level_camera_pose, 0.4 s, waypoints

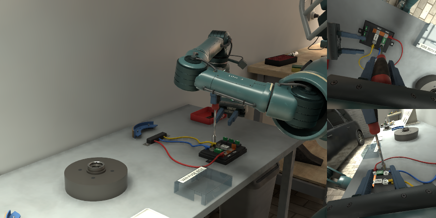R 236 536 1506, -46 30 -84, -88 0 48, 42. L 194 433 1440, 1 100 1, -50 1 -87, 32. Base. Camera 652, 1 31 95, 100 -2 0
R559634627454530416412500548042 L549608610501600501450501413032 B500500500

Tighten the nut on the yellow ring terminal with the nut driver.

R561634629454530416412500548042 L548608610505600505531503405000
